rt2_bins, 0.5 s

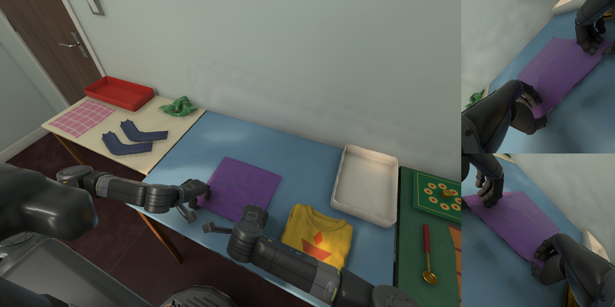R 406 -87 17, 10 0 -99, 98 20 10, 14, tips 16 36 122, 21 64 124, 4 66 124, -12 65 122, -28 67 110. L 409 103 17, 10 0 -100, -98 20 -9, 29, tips 15 -25 124, 21 -69 125, 4 -69 125, -13 -70 121, -28 -72 110. Base. Camera 117 -206 725, 58 34 -74, 45 -89 -5

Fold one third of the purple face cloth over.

0 128 128 126 128 128 128 205 127 122 130 128 130 129 128 128 129 128 125 128 129 126 128 127 128 127 128 128 128 176 128 128 128 128 128 128 128 128 128 128 128 128 128 128 128 128 128 128
